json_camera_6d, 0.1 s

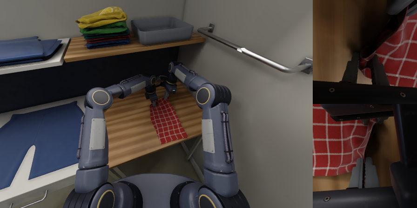R 65 -47 792, -21 71 67, -33 -70 64, 2. L -20 -3 831, 12 65 75, 34 68 -65, 19. Base. Head 0 47. Camera 1382, 0 -68 -73
{"right": {"position": [0.065, -0.047, 0.792], "rotation": [-0.919, 0.088, -0.385, -0.333, -0.696, 0.636], "gripper": 0.002}, "left": {"position": [-0.020, -0.003, 0.831], "rotation": [0.933, -0.332, 0.137, 0.338, 0.681, -0.649], "gripper": 0.019}, "base": [0.000, 0.000, 0.000], "head": [0.002, 0.821]}

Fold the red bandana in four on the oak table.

{"right": {"position": [0.065, -0.047, 0.792], "rotation": [-0.919, 0.088, -0.385, -0.333, -0.696, 0.636], "gripper": 0.001}, "left": {"position": [-0.019, 0.002, 0.832], "rotation": [0.934, -0.331, 0.137, 0.337, 0.682, -0.650], "gripper": 0.017}, "base": [0.000, 0.000, 0.000], "head": [0.002, 0.821]}
